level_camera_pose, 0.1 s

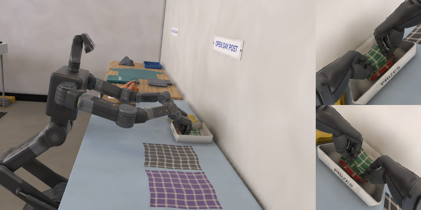R 221 633 1650, 12 97 22, 90 -20 38, 0, tips 15 41 125, 22 54 127, 3 57 125, -13 47 122, -28 49 109. L 212 633 1740, 16 97 -19, -96 20 20, 0, tips 18 -48 121, 23 -58 126, 4 -50 123, -13 -48 121, -28 -50 109. Base. Camera 674, 3 28 96, 100 -10 0
R555658663512597522590480538000t500500500i500500500m500500500r500500500l500500500 L553658685516597481404520520000t500500500i500500500m500500500r500500500l500500500 B500500500

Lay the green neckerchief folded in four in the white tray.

R555658662512597522590481538000t503521489i498486494m501495497r500505500l499504500 L553658685516597481404519520000t499489493i497514494m501500499r500495500l500496500
